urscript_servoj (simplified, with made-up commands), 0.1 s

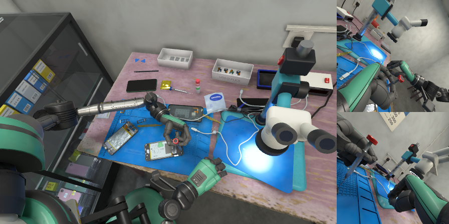R joints 24 21 -61 106 -42 -53 67, 495 46 49, 61 10 -79, 76 24 61, 0, tips 13 40 123, 21 48 125, 4 50 125, -12 51 122, -28 53 109. L joints 15 47 -26 87 135 -64 -15, 412 145 94, -46 -87 -15, -88 47 2, 0, tips 17 -38 106, 19 -54 107, 7 -45 63, -10 -43 56, -22 -41 51. Torso joints 246. Camera 362 -77 694, 13 52 -84, 88 -45 -15
right: servoj([0.4170, 0.3606, -1.0720, 1.8470, -0.7284, -0.9295, 1.1684])
right: rq_move(255)
right: set_thumb([0.013, 0.040, 0.123])
right: set_index([0.021, 0.048, 0.125])
right: set_middle([0.004, 0.050, 0.125])
right: set_ring([-0.012, 0.051, 0.122])
right: set_little([-0.028, 0.053, 0.109])
left: servoj([0.2625, 0.8269, -0.4465, 1.5215, 2.3595, -1.1241, -0.2611])
left: rq_move(255)
left: set_thumb([0.017, -0.038, 0.106])
left: set_index([0.019, -0.054, 0.107])
left: set_middle([0.007, -0.045, 0.063])
left: set_ring([-0.010, -0.043, 0.056])
left: set_little([-0.022, -0.041, 0.051])
set_torso([0.246])

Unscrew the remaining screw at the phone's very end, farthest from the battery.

right: rq_move(254)
right: set_thumb([0.015, 0.042, 0.123])
right: set_index([0.022, 0.051, 0.125])
left: servoj([0.4049, 0.7759, -0.5201, 1.3926, 2.3199, -1.3090, -0.2601])
left: set_thumb([0.020, -0.053, 0.097])
left: set_index([0.022, -0.039, 0.097])
left: set_ring([-0.011, -0.043, 0.056])
left: set_little([-0.021, -0.041, 0.052])
